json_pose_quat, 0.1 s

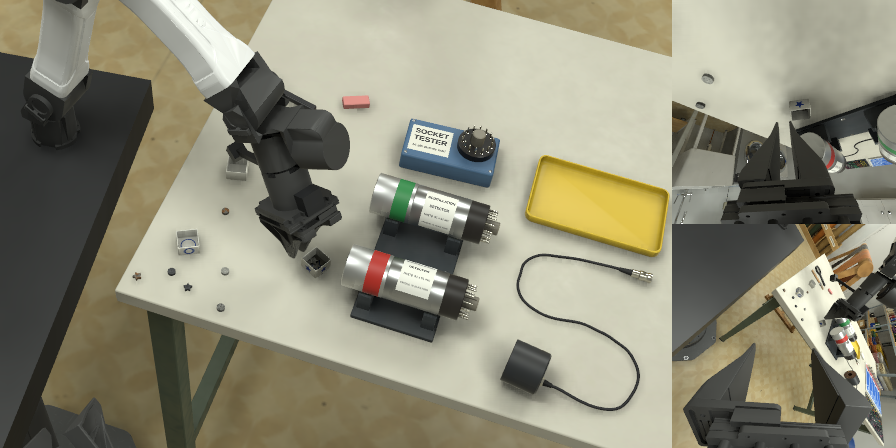R 253 -170 134, 9 84 -53, 71 32 63, 75. L 440 173 49, 40 -32 -86, 63 78 0, 14. Camera 551 -598 1175, -5 59 -81, 98 18 7
{"right": {"position": [0.253, -0.170, 0.134], "rotation": [0.147, -0.357, -0.800, -0.460], "gripper": 0.075}, "left": {"position": [0.440, 0.173, 0.049], "rotation": [0.248, 0.322, 0.910, -0.086], "gripper": 0.014}}

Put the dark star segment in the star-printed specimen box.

{"left": {"position": [0.400, 0.153, 0.054], "rotation": [0.252, 0.368, 0.889, -0.106], "gripper": 0.022}}
